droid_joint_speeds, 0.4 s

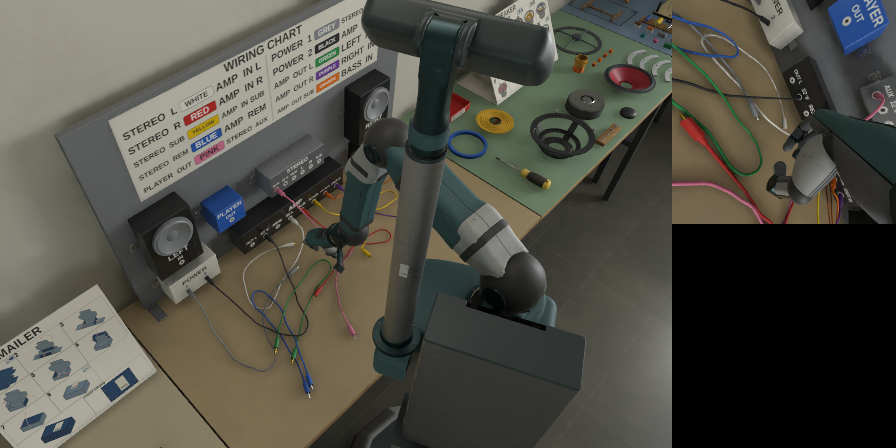R joints -63 64 108 -31 -26, 301 471 53, 27 -4 -96, 12 99 -1, 10, tips 17 29 106, 18 65 108, 7 44 74. Torso joints 803. Base. Camera -579 94 1326, 60 23 -77, 36 -93 0

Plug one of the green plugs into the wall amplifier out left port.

[-0.01, 0.13, -0.22, 0.10, 0.00, 0.89, 0.000, 0.000, 0.000, 0.000, 0.000, 0.000, 0.000, 0.000, 0.000, 0.000, 0.000, 0.000, 0.000]
